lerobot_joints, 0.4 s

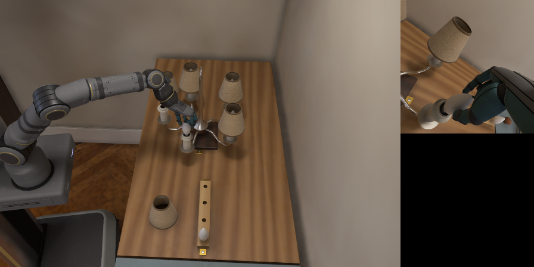R joints 12 36 35 71 127 -57 -116, 630 49 234, 1 2 -100, 87 -49 0, 19, tips 10 17 105, 15 60 105, 5 38 59. Torso joints 494. Base. Camera 563 -802 1165, 9 65 -76, 99 -13 1
{"j1.pos": 12.2, "j2.pos": 36.0, "j3.pos": 35.1, "j4.pos": 71.3, "j5.pos": 127.1, "j6.pos": -57.0, "j7.pos": -116.1, "grip.pos": 24, "thumb_x.pos": 9.5, "thumb_y.pos": 17.4, "thumb_z.pos": 104.9, "index_x.pos": 15.0, "index_y.pos": 60.4, "index_z.pos": 105.0, "middle_x.pos": 5.5, "middle_y.pos": 37.7, "middle_z.pos": 58.7, "t1.pos": 494.4, "forward.pos": 0.0, "left.pos": 0.0, "turn_left.pos": 0.0}

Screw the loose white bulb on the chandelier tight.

{"j1.pos": 12.2, "j2.pos": 36.0, "j3.pos": 35.1, "j4.pos": 71.2, "j5.pos": 127.1, "j6.pos": -57.1, "j7.pos": -116.1, "grip.pos": 3, "thumb_x.pos": 0.0, "thumb_y.pos": 29.8, "thumb_z.pos": 105.2, "index_x.pos": 25.6, "index_y.pos": 48.2, "index_z.pos": 104.2, "middle_x.pos": 5.4, "middle_y.pos": 37.7, "middle_z.pos": 58.8, "t1.pos": 494.4, "forward.pos": -0.1, "left.pos": -0.1, "turn_left.pos": 0.0}
